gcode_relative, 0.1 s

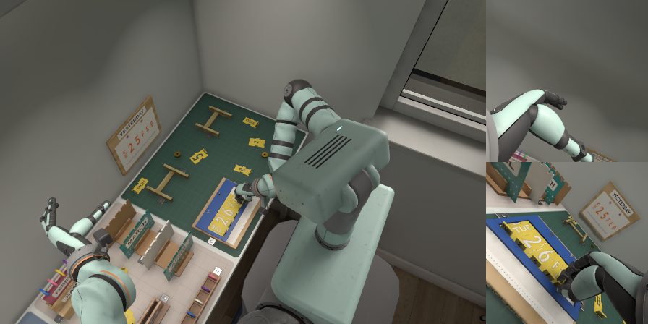R 321 -204 34, 3 0 -100, 100 3 3, 0, tips 13 32 104, 20 45 105, 5 45 105. L 452 202 587, 44 -85 -28, -89 -45 -1, 81, tips 13 10 103, 18 -89 104, 3 -89 105. Base. Camera 38 335 1196, 26 -49 -83, -88 -47 0

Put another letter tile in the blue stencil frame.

T1 G91 G1 X0.0 Y0.0 Z0.0 A0.0 B0.0 C0.0 S3.0
T1 M100 (thumb) -0.1 -1.7 0.2
T1 M100 (index) 0.3 1.3 0.1
T1 M100 (middle) 0.1 1.1 0.1
